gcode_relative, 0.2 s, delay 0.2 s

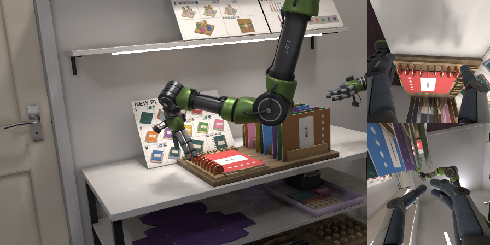R 386 -195 1021, -8 98 -16, -99 -6 10, 7, tips 0 -13 146, 12 12 147, -12 12 146. L 493 428 893, -2 -22 -97, 100 -8 0, 126, tips 0 75 145, 12 -74 147, -12 -74 146. Base. Camera -796 1016 1295, 89 -41 -21, -43 -90 -8

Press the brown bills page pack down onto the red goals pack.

T1 G91 G1 X-2.9 Y1.2 Z-12.2 A-0.2 B-0.7 C-0.5 S6.5
